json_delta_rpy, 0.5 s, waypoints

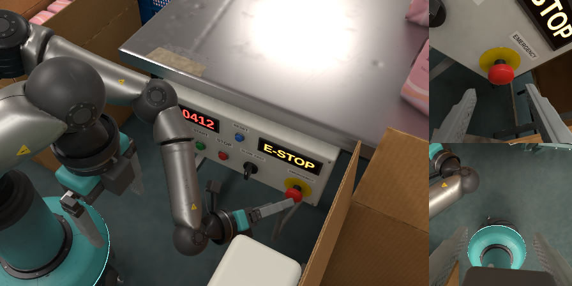R 400 15 932, 0 0 -100, 0 -100 0, 80. L 560 292 647, 48 81 -33, 58 -1 82, 60. Camera 643 -141 1415, -30 53 -79, 87 48 0

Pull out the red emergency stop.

{"right": {"position": {"x": 0.1, "y": 0.1, "z": 0.1}}, "left": {"position": {"x": 17.4, "y": 45.0, "z": -10.8}, "rotation": {"roll": 0.0, "pitch": 0.0, "yaw": -0.1}}}
